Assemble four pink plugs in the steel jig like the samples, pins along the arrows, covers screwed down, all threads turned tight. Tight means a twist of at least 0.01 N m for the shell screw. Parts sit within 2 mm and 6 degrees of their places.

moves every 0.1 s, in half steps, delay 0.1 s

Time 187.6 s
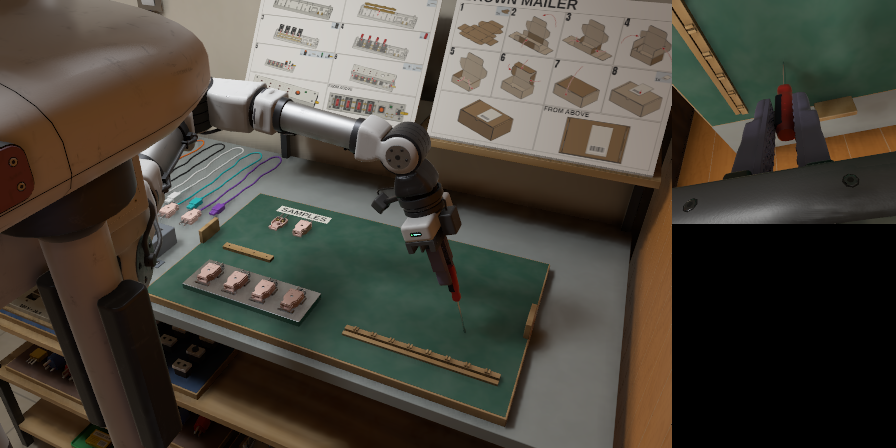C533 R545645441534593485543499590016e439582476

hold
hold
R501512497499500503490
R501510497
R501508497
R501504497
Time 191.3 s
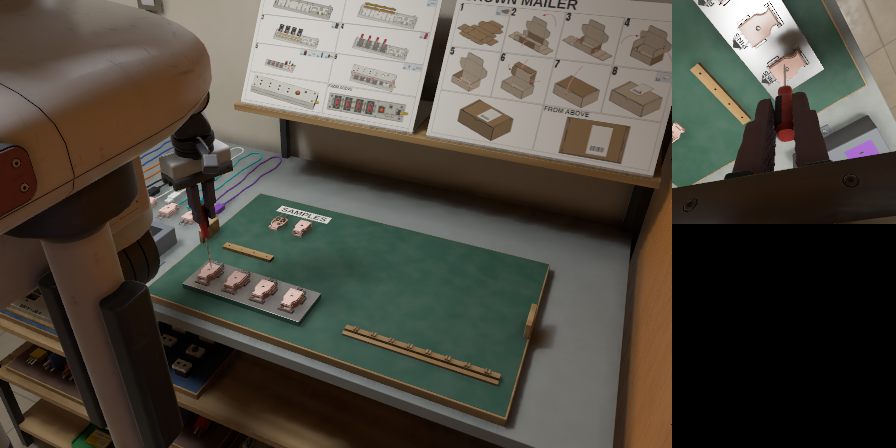C533 R439635472500600500426500433015e358569434

R495512503
hold
hold
hold
hold
hold
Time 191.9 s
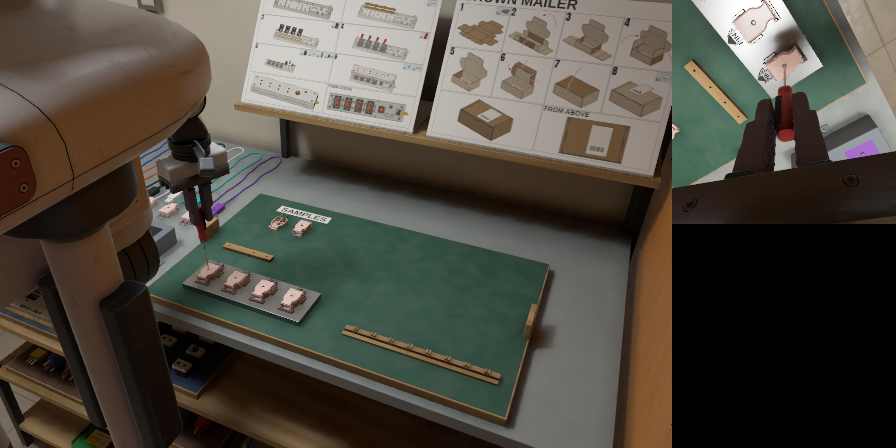C533 R438637473500600500426500433015e357570434

R501506502
R505506504
R506506508
R509506509
R508508507
R501510502
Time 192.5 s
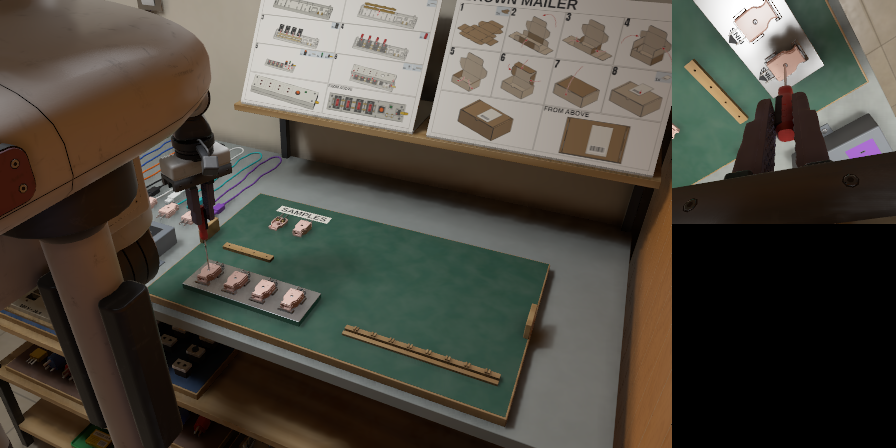C533 R439637474499600499426498433015e358570435

R495510496504504495500
R493510495504524495500
R496508497501550497500
R499508498500584500500
R499508498500608500500e497542511
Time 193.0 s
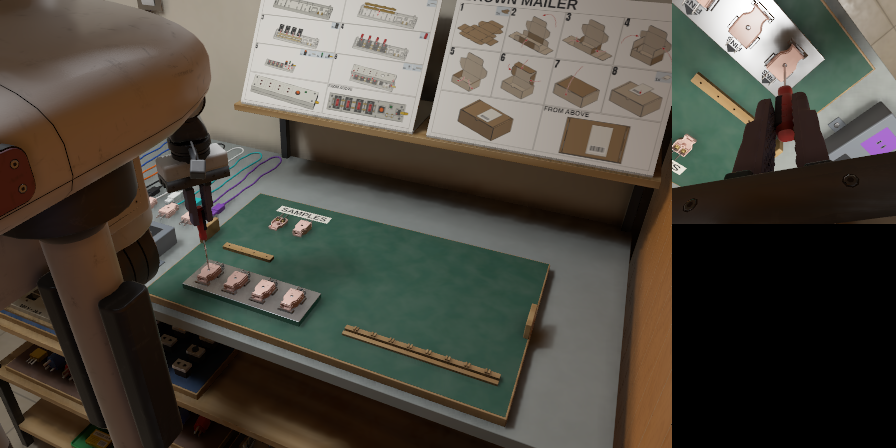C533 R438637473500600500413500451015e357572434

R499508498500624500500e491548509
R499508498500628500500
R499508498500628500500
R498508501500626500500
R498508501500628500500
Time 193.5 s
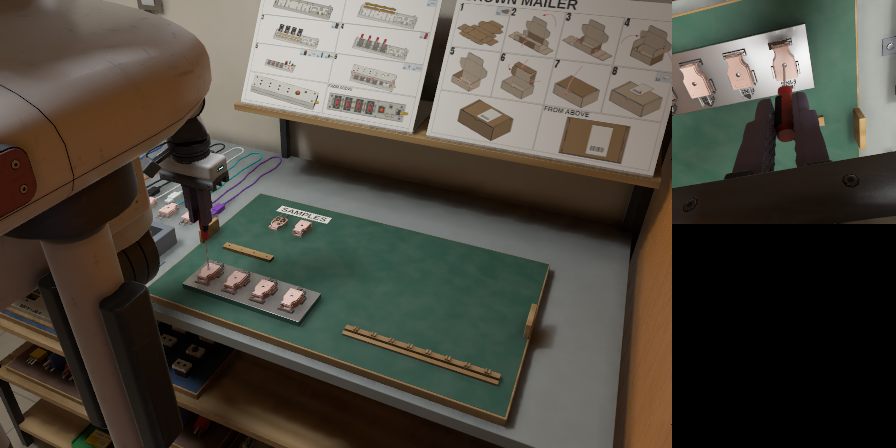C533 R438637473500600501414500551015e355581436

R498508501500628500500
R498508501500628500500
R498506501500628500500
R499506503500628500500
R499506503500628500500
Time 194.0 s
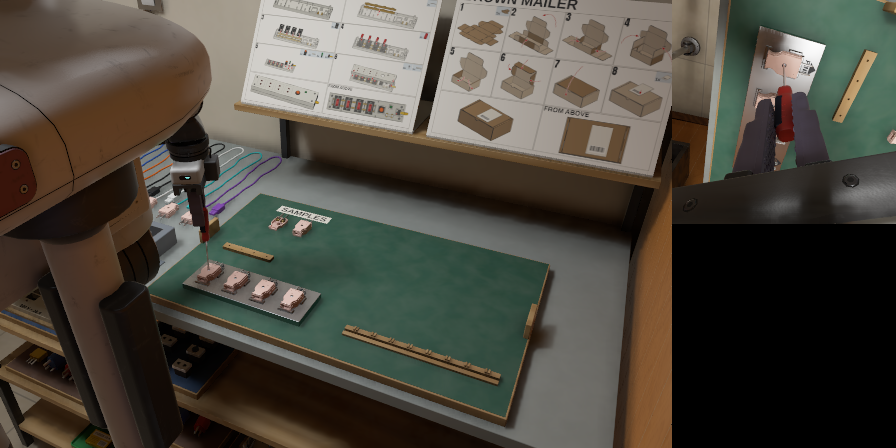C533 R437637473501600501506499600015e355589437

R499506503501626502500e501502502
R499506503501626502500e500492500
R499506503501628502500
R499506503501628502500
R501506502501628502500e501494502
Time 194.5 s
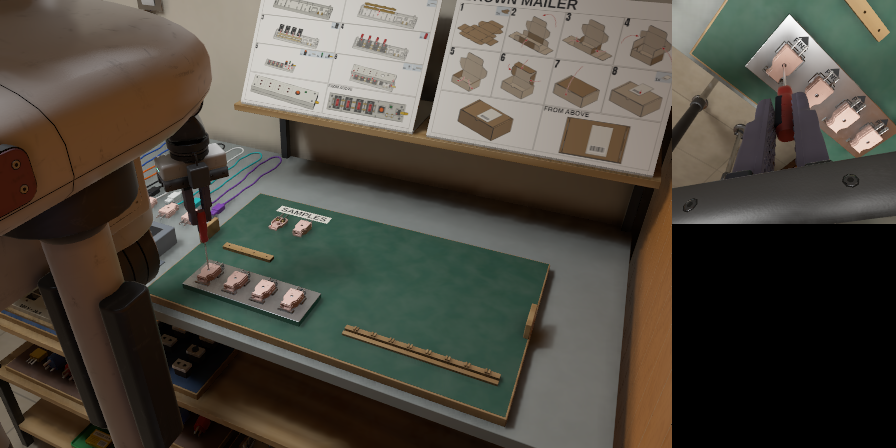C533 R437637474501600500591499541015e355591437

R501506502501622502500e503482501
R501506502501598502500
R501506502501568502500
R499500503500536500500
R498494501502512499500
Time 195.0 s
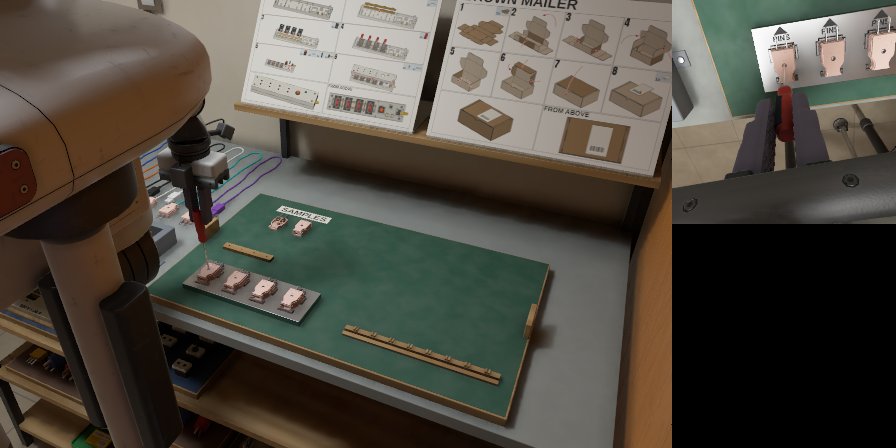C533 R438637474500600500592500461015e355591438

R498492501503488501500
R500492500501466502500
R500496500498432501500
R499498498499402498500
R497500499500388500500
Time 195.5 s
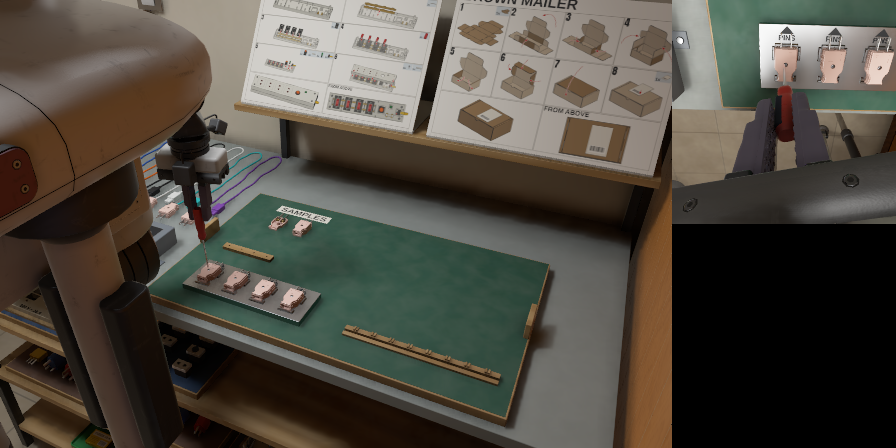C533 R437635474500600500600500490015e355589438

R499500498500384500500
R499500498500384500500
R499500498500382500500
R499500498499382498500
R501500497499382498500
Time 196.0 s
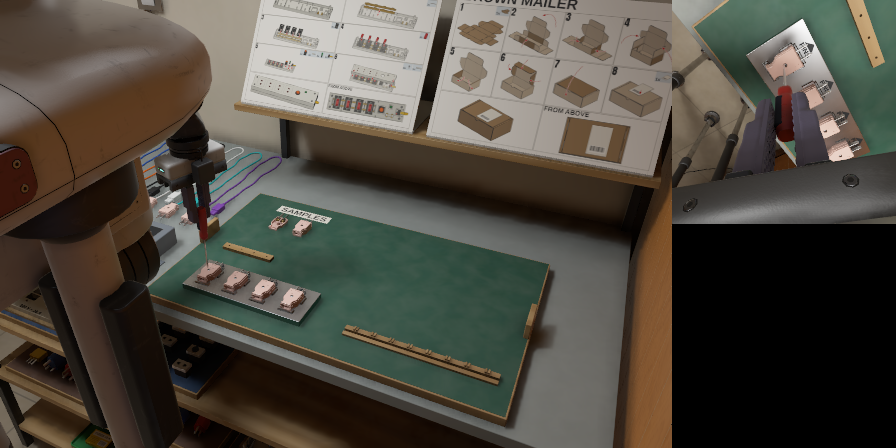C533 R437635473500600501562500579015e355581435

R501500497500384500500e502480495
R501500497498384501500
R501500497498384501500
R501500497500382500500
R502500499500382500500
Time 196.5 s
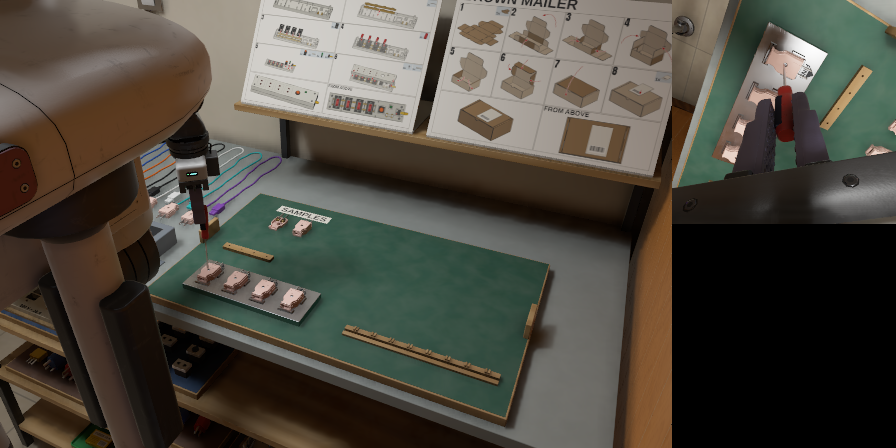C533 R437635473500600500466500594015e356574434

R502500499500382500500
R501500502500384500500e502494499
R502500499500384500500e501504502
R502500499500382500500e498504501
R500500500498382501500e502492499
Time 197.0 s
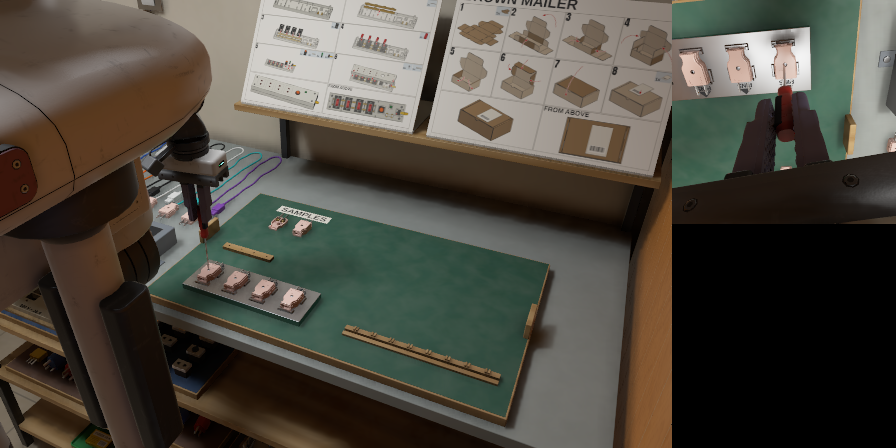C533 R438635473500600500402500521015e357568432

R501500502500382500500e500508504
R501500502500384500500e504500503
R501500502500384500500e500510504
R501500502498388501500e502502504
R501500502498408501500
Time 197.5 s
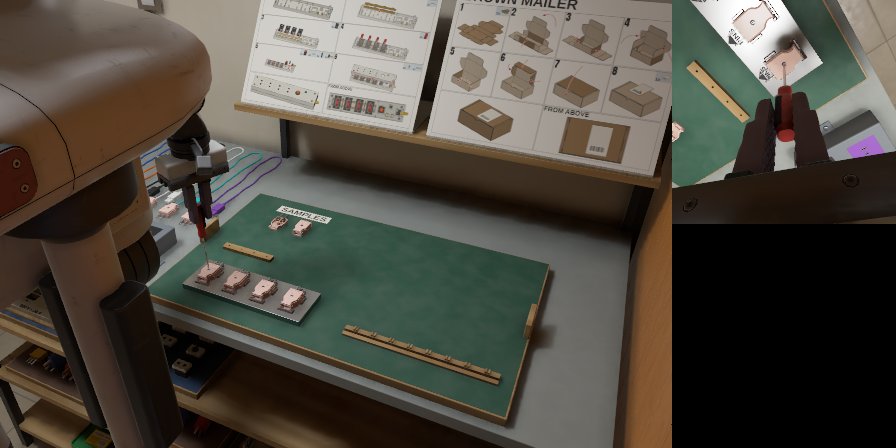C533 R438635473500600500431501428015e357568432

R500500500500434500500
R500500500500466500500
R500500500500488500500
hold
hold
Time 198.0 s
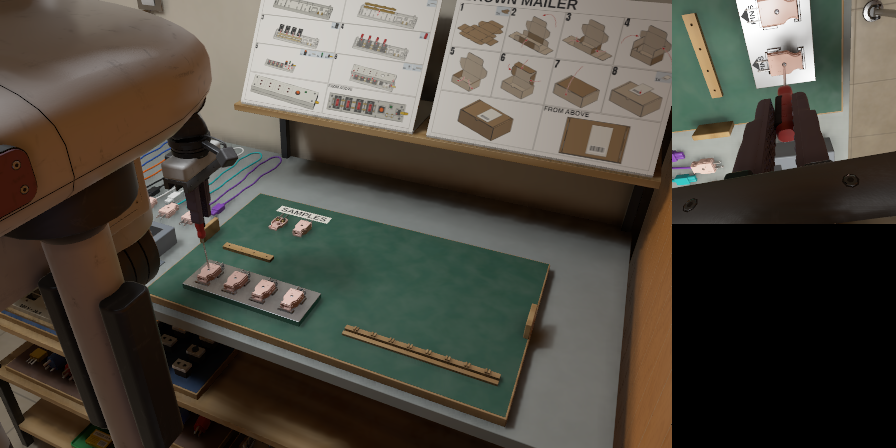C533 R438635473500600500464500407015e358566432

R499506498500500500500
R499512498
R500510500
R502504504
R501504506
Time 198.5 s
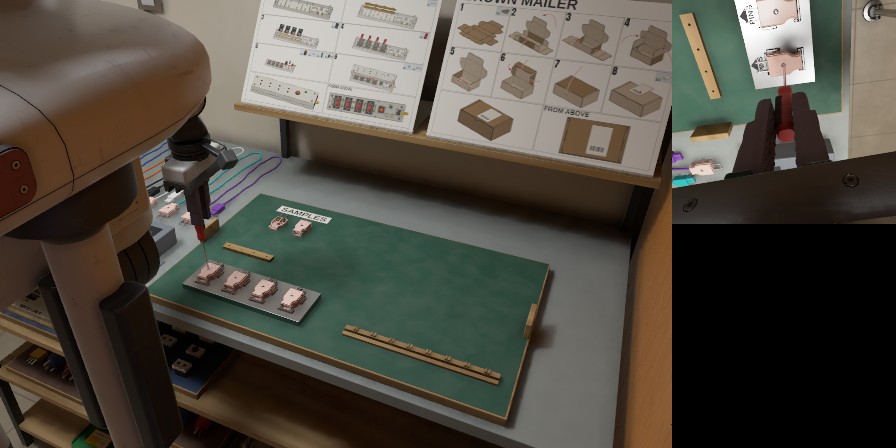C533 R438636473500600500464500407015e358566432

R503504510
R504504512
R506506511
R501506502
R499508494505504497500
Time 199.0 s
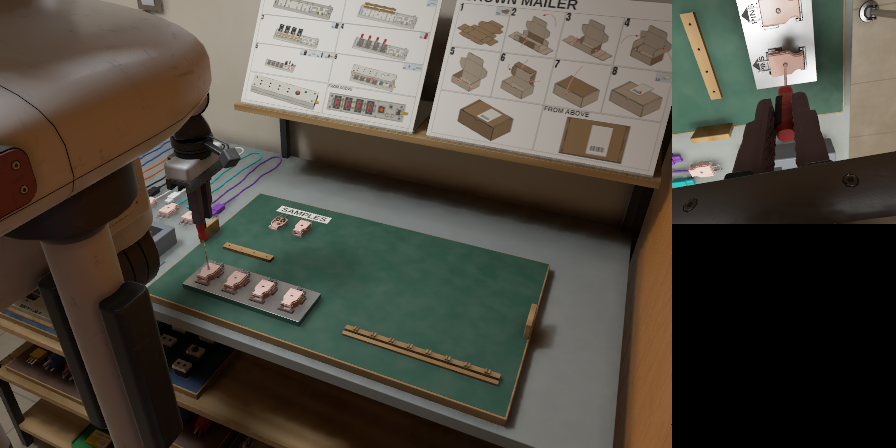C533 R438637474499600498464498407015e359566434

R496508493504522498500
R498508496502548499500
R500508500500580500500e491538509
R500508500500602500500
R499508498500614500500
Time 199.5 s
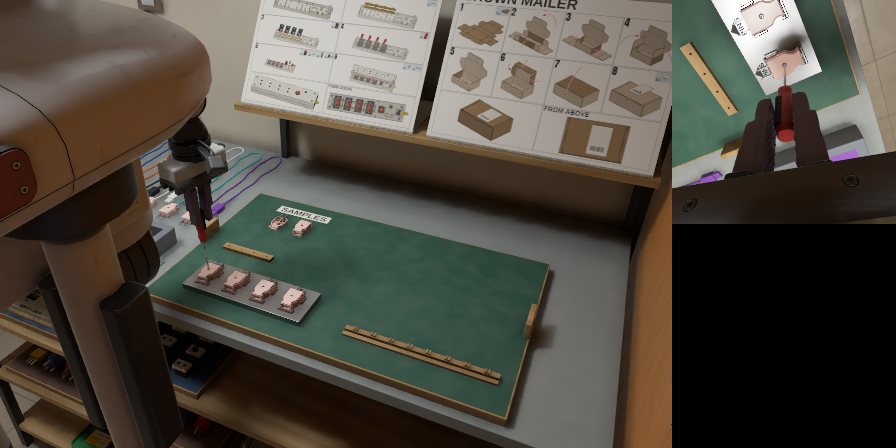C533 R438637473500600500431500427015e357569433

R499508498500616500500
R499508498500616500500
R499506498500618500500
R497506499500618500500
R498506501500618500500
